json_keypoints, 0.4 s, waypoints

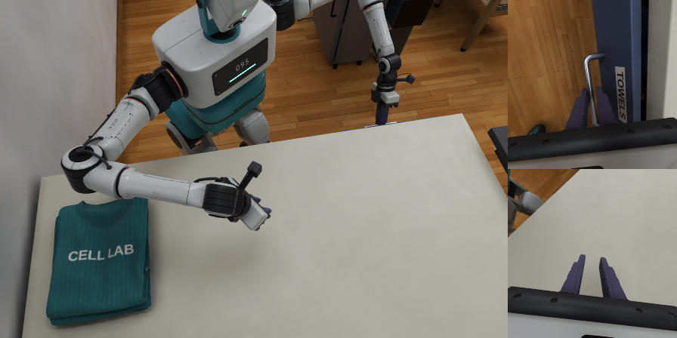R 463 -216 991, -1 42 -91, 100 1 0, 30. L 446 430 696, 36 -22 -91, 77 -48 42, 16. Base. Camera 715 -446 1871, -35 29 -89, 67 74 -2
{"right": {"points": [464.0, -266.4, 1099.7, 438.4, -216.0, 990.9, 488.5, -215.5, 990.9]}, "left": {"points": [403.5, 456.7, 804.9, 460.4, 421.3, 703.8, 432.5, 438.7, 688.5]}, "base": [0.0, 0.0, 0.000]}

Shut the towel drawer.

{"right": {"points": [464.0, -266.4, 1099.6, 438.3, -216.1, 990.8, 488.4, -215.6, 990.8]}, "left": {"points": [410.0, 452.6, 805.9, 466.8, 417.2, 704.7, 439.2, 434.4, 689.6]}}
